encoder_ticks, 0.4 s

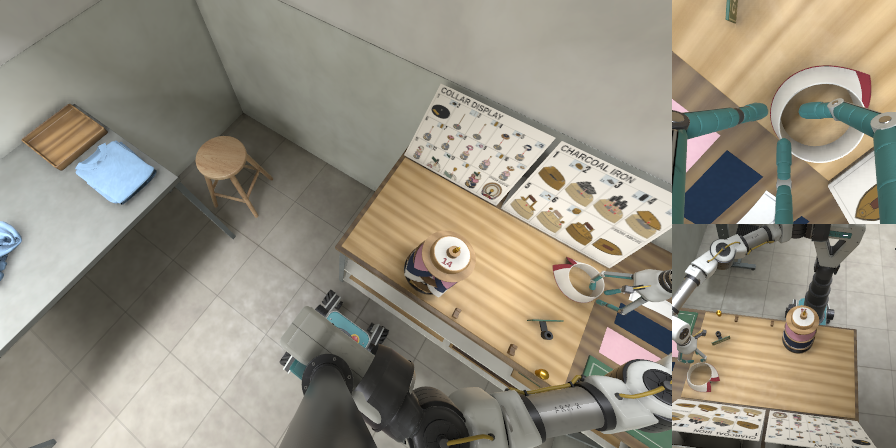R joints 101 51 -120 32 -68 82 145, 642 -586 113, 0 0 -100, 97 24 0, 35, tips 0 -24 199, 20 12 199, -20 12 199. Torso joints 338. Base. Camera 63 21 1037, 29 22 -93, 58 -82 -1
3193,2628,683,2417,1280,2978,3693,35,0,-24,199,20,12,199,-20,12,199,338,0,0,2048

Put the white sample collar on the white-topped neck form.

3125,2615,698,2389,1299,2933,3679,34,0,-23,200,20,12,200,-20,11,199,338,0,0,2048
